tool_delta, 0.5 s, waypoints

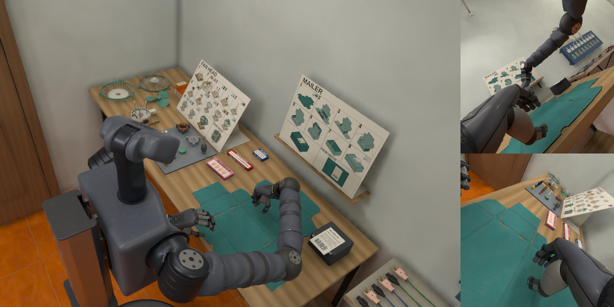R 229 1143 991, 1 100 -2, -58 2 81, 30, tips 15 24 124, 21 68 125, 4 70 125, -12 71 122, -28 73 109. L 20 1149 861, 76 64 10, -64 77 -8, 38, tips 15 -22 124, 21 -74 125, 4 -76 125, -12 -78 122, -28 -80 109. Base. Camera 1211, 6 66 75, 100 -9 0

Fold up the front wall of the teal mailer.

R495510519500500500501t500499500i500502500m500500501r500501500l500500500 L501504505500500500509t499507501i500496500m500499500r500500500l500500500 B500500500
